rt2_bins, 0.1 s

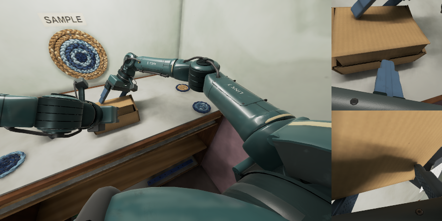R 609 6 75, 0 65 -76, -50 65 56, 91. L 460 12 104, 64 -28 -71, -39 -92 1, 0. Base. Camera 104 -37 395, 67 -33 -66, -44 -90 0

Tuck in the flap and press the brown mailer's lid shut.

0 128 128 128 128 128 128 45 136 126 137 131 134 127 255 128 128 128
